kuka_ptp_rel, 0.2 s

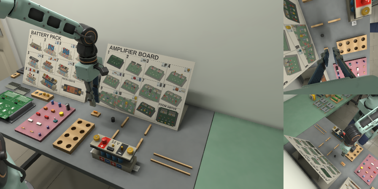R joints -71 51 -54 99 48 57 67, 456 276 122, -1 -1 -100, -93 -36 1, 18. Torso joints 393. Base. Camera 81 -350 675, 58 55 -59, 70 -72 2

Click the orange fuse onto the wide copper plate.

PTP_REL {A1 1.77, A2 4.88, A3 2.47, A4 -5.81, A5 1.78, A6 0.23, A7 2.40}
SET_torso({t1 1.2})
